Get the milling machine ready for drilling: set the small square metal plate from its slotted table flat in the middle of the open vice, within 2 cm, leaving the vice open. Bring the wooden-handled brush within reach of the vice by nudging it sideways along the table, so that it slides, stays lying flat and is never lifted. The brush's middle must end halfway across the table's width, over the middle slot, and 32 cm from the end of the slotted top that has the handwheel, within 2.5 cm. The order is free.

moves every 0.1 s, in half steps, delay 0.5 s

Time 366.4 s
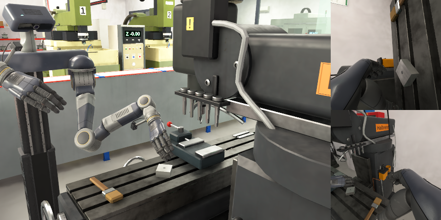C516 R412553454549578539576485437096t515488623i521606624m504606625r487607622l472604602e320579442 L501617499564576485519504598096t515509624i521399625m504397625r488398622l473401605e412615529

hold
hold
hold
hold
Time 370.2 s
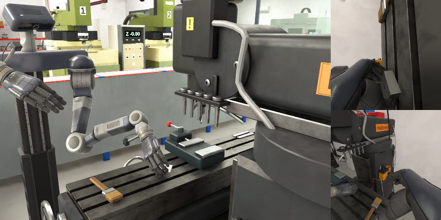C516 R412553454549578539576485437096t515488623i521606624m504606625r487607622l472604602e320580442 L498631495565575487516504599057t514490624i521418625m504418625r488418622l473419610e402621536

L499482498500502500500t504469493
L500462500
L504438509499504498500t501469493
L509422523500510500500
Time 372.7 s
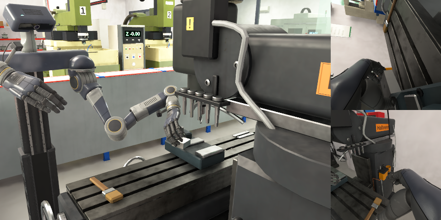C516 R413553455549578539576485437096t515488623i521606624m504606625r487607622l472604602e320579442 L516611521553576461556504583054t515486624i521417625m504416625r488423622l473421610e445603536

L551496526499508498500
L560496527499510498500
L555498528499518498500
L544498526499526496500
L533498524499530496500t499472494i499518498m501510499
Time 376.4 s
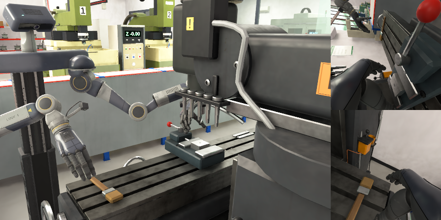C516 R436612455521597510555497416096t515488623i521606624m504606625r487607622l472604602e339589450 L534603548545573449573502568096t515512623i521396625m504394625r487393621l472396602e465594578

L497498499500500500500
hold
hold
L496498501
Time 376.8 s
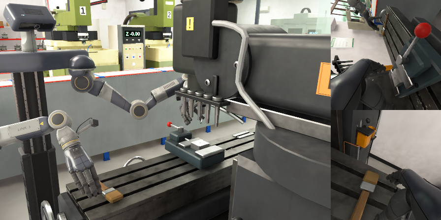C516 R439624454519598509554497416096t515488623i521606624m504606625r487607622l472604602e339592452 L534598556550573453567502574096t515512623i521396625m504394625r487393621l472396602e464594584

R496496501
R493496500
hold
R496498501
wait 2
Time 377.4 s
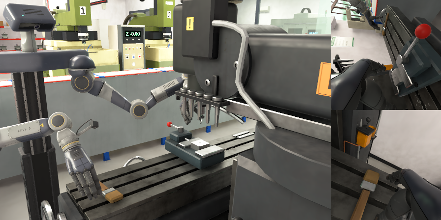C516 R439624455519598509554497416096t515488623i521606624m504606625r487607622l472604602e339592452 L534598556550573453567502574096t515512623i521396625m504394625r487393621l472396602e464594584

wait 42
R498518504
R503536508
R509534513500502500500
R515522519498504501500
R519512524498512501500
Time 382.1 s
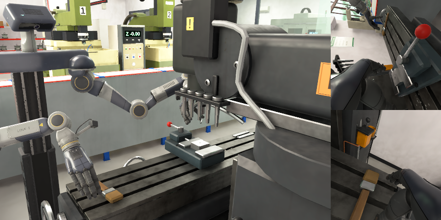C516 R438624454519598509554497416096t515488623i521606624m504606625r487607622l472604602e339592452 L534598556550573453567502574096t515512623i521396625m504394625r487393621l472396602e464594584

R521504527500520500500
R532498534501516497500e553488522
R546496539501508497500e560482524
R554498541501504497500e559482530
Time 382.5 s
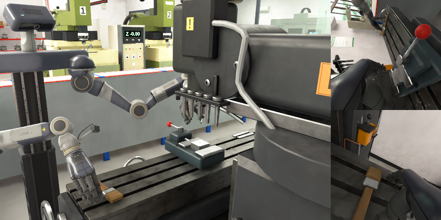C516 R440630456519598509553497415096t515488623i521606624m504606625r487607622l472604602e341595454 L534598556550573453567502574096t515512623i521396625m504394625r487393621l472396602e464594584

R554498541e557484534
R554496541501500494500e552484535
R555496542e550482538
R554496541501500494500e548482542
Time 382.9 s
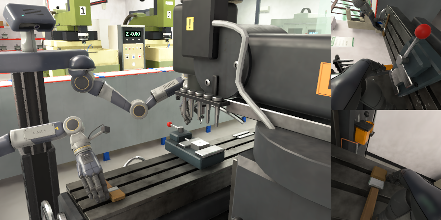C516 R447631463520598507543497410096t515488623i521606624m504606625r487607622l472604602e352593459 L534598556550573453567502574096t515512623i521396625m504394625r487393621l472396602e465594584

R554498541501500494500e545482545
R554498541501500494500e544480547
R555498542501500494500e544480555
R552498542501500494500e544478557
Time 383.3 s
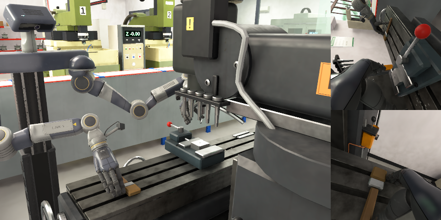C516 R460631472523597507542497409096t515488623i521606624m504606625r487607622l472604602e364589467 L534598556550573453567502574096t515512623i521396625m504394625r487393621l472396602e465594584

R551498540501500494500e540476562
R541496532501500494500e532478554
R527496523
R512496511501500497500
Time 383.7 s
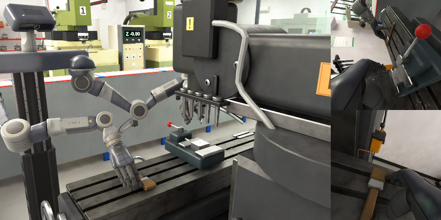C516 R474631480526596508542496409096t515488623i521606624m504606625r487607622l472604602e374585477 L534598556550573453567502574096t515512623i521396625m504394625r487393621l472396602e464594584

hold
hold
hold
hold
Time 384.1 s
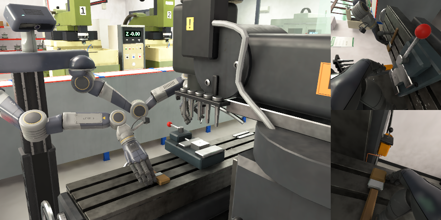C516 R485631488529595509542496409096t515488623i521606624m504606625r487607622l472604602e382581488 L534598556550573453567502574096t515512623i521396625m504394625r487393621l472396602e465594584

hold
L497498502
hold
hold
